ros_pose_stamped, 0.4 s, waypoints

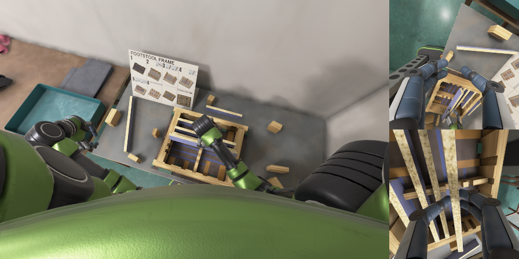R 342 -43 924, -29 5 -96, -91 30 29, 10, tips 0 -12 144, 12 15 146, -12 15 146. L 303 419 1114, 0 0 -100, 100 3 0, 24, tips 0 21 146, 12 -20 146, -12 -20 146. Base. Head 0 69. Camera 87 1 1778, 36 0 -93, 0 -100 0
right_pose: {position: {x: 0.3420, y: -0.0429, z: 0.9237}, orientation: {x: 0.582, y: -0.799, z: -0.109, w: 0.102}}
right_gripper: {position: 0.0098}
right_thumb: {thumb_x: 0.0000, thumb_y: -0.0121, thumb_z: 0.1444}
right_index: {index_x: 0.0115, index_y: 0.0148, index_z: 0.1460}
right_middle: {middle_x: -0.0115, middle_y: 0.0150, middle_z: 0.1460}
left_pose: {position: {x: 0.3031, y: 0.4191, z: 1.1140}, orientation: {x: 0.696, y: 0.718, z: 0.001, w: 0.001}}
left_gripper: {position: 0.0240}
left_thumb: {thumb_x: 0.0000, thumb_y: 0.0214, thumb_z: 0.1458}
left_index: {index_x: 0.0115, index_y: -0.0196, index_z: 0.1465}
left_middle: {middle_x: -0.0115, middle_y: -0.0197, middle_z: 0.1463}
base: {forward: 0.0000, left: 0.0000, turn_left: 0.000}
head: {pan: -0.002, tilt: 1.201}

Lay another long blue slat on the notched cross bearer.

right_pose: {position: {x: 0.3408, y: -0.0419, z: 0.9182}, orientation: {x: 0.584, y: -0.798, z: -0.112, w: 0.101}}
right_gripper: {position: 0.0000}
right_thumb: {thumb_x: 0.0000, thumb_y: 0.0081, thumb_z: 0.1343}
right_index: {index_x: 0.0115, index_y: -0.0040, index_z: 0.1372}
right_middle: {middle_x: -0.0115, middle_y: -0.0039, middle_z: 0.1380}
left_pose: {position: {x: 0.3029, y: 0.4179, z: 1.1145}, orientation: {x: 0.696, y: 0.718, z: 0.001, w: 0.000}}
left_gripper: {position: 0.0232}
left_index: {index_x: 0.0115, index_y: -0.0197, index_z: 0.1464}
left_middle: {middle_x: -0.0115, middle_y: -0.0199, middle_z: 0.1463}
base: {forward: -0.0003, left: 0.0002, turn_left: 0.000}
